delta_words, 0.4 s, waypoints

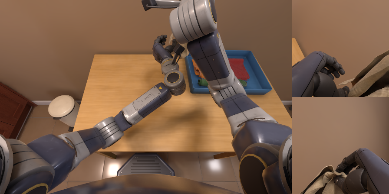R 149 189 463, 25 67 70, 22 -75 63, 0, tips 17 42 123, 22 56 125, 5 55 125, -13 51 122, -27 52 109. L 101 364 498, 48 9 87, 88 0 -48, 28, tips 15 -25 124, 21 -68 126, 4 -68 125, -13 -69 122, -27 -70 109. Base. Head 0 60. Camera 1520, 0 87 50, 100 0 0

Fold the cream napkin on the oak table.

R right 0t502522490i498484494m500494497r500500500l500500500 L right 5 down 2 away 13 ccw 1 close 2t500499500i500501500m500501500r500501500
